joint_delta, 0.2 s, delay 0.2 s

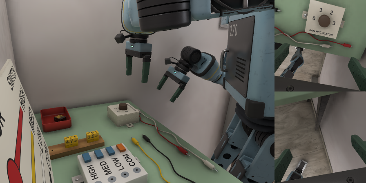R joints 1 14 -31 133 0 -94 -6, 311 -127 57, 45 12 -89, 60 -78 19, 110. L joints 85 22 -86 98 -102 92 -62, 421 57 172, 1 1 -100, 67 -75 0, 110. Torso joints 519. Base. Camera 284 711 323, 19 -93 -31, -98 -21 5

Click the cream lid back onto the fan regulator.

done
